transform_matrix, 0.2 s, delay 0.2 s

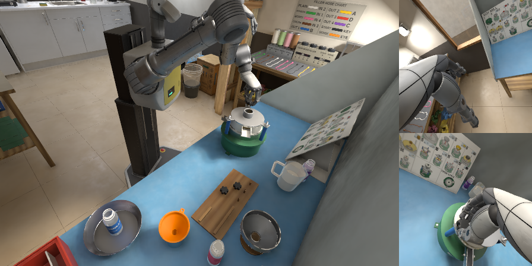R 525 47 986, 0 1 -100, 77 -64 -1, 23, tips 15 30 133, 27 68 135, 6 69 135, -11 46 60. L 385 556 1196, 0 0 -100, -100 0 0, 104, tips 9 10 133, 25 -112 135, 7 -113 135, -11 -113 131. Base. Camera 502 -834 1464, -19 74 -65, 95 30 7
right matrix: 0.636 0.772 -0.001 0.525 0.771 -0.636 0.012 0.047 0.009 -0.009 -1.000 0.986; gripper: 0.023; thumb: 0.015 0.030 0.133; index: 0.027 0.068 0.135; middle: 0.006 0.069 0.135; ring: -0.011 0.046 0.060
left matrix: 0.000 -1.000 -0.002 0.385 -1.000 0.000 -0.001 0.556 0.001 0.002 -1.000 1.196; gripper: 0.104; thumb: 0.009 0.010 0.133; index: 0.025 -0.112 0.135; middle: 0.007 -0.113 0.135; ring: -0.011 -0.113 0.131
base: 0.000 0.000 0.000

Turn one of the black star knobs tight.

right matrix: 0.937 0.350 0.000 0.524 0.350 -0.937 0.003 0.045 0.001 -0.003 -1.000 0.986; gripper: 0.008; thumb: 0.017 0.060 0.122; index: 0.023 0.052 0.130; middle: 0.006 0.056 0.129
left matrix: 0.000 -1.000 -0.002 0.386 -1.000 0.000 -0.003 0.555 0.003 0.002 -1.000 1.196
